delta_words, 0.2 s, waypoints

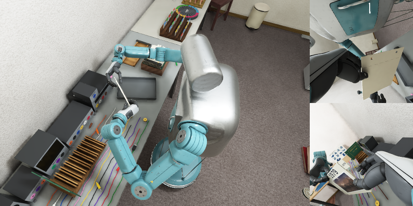R -174 827 685, 51 22 -83, -86 23 -46, 22, tips 15 28 124, 24 65 125, 6 65 125. L -96 797 528, -26 44 86, -91 17 -37, 0, tips 16 -38 124, 23 -54 125, 8 -53 125. Base. Camera 1110, 4 83 55, 100 -5 0

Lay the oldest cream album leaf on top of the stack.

R right 9 down 4 near 14 tipaway 0 close 1t500500500i500500500m500500500 L right 0 tipaway 0 close 1t500483493i499506497m497513492
